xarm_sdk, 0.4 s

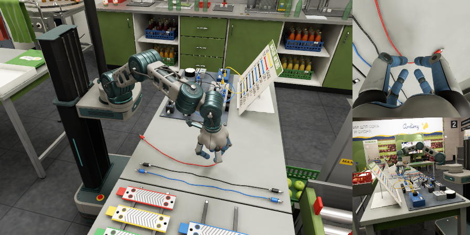R 596 -340 911, 10 20 -97, 93 34 16, 30, tips 0 -26 157, 24 0 157, 0 24 157, -24 0 157. Base. Camera 572 -1043 1584, -14 80 -59, 99 17 -1
arm.set_servo_cartesian([596.4, -340.2, 911.1, 170.4, -9.0, 111.8])
arm.set_gripper_position(161)
arm.move_thumb(0.0, -25.5, 156.8)
arm.move_index(23.8, 0.0, 156.6)
arm.move_middle(0.0, 23.8, 156.8)
arm.move_ring(-24.0, 0.0, 156.8)
base.move(0.0, 0.0, 0.0)

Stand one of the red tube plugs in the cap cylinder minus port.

arm.set_servo_cartesian([595.7, -334.3, 924.0, 166.7, -13.1, 113.5])
arm.set_gripper_position(182)
arm.move_thumb(0.0, -27.0, 156.9)
arm.move_index(27.3, 0.0, 157.7)
arm.move_middle(0.0, 26.3, 157.3)
arm.move_ring(-26.6, 0.0, 157.4)
base.move(-0.1, 0.0, 0.0)
